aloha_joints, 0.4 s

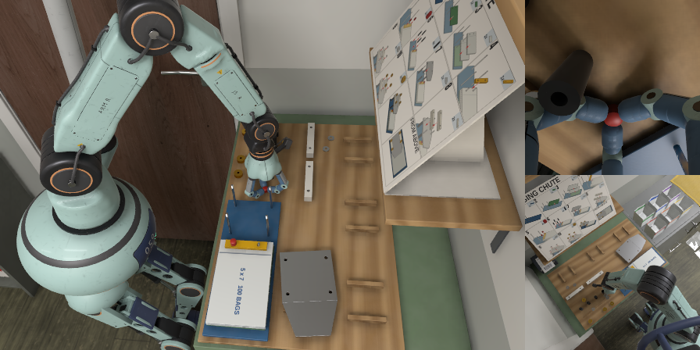R joints -21 26 123 -8 23 98, 355 148 10, 0 0 -100, 34 -94 0, 11, tips 0 -13 132, 12 7 132, -12 7 132. Torso joints 271. Base. Camera 482 -574 932, -12 64 -76, 99 11 -6
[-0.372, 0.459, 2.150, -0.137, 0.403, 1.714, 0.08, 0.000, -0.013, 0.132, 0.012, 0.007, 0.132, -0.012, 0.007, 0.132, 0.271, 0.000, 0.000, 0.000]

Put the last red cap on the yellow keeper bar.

[-0.372, 0.450, 2.150, -0.135, 0.412, 1.711, 0.00, 0.000, -0.009, 0.129, 0.005, 0.003, 0.127, -0.004, 0.003, 0.127, 0.271, 0.000, 0.000, 0.000]
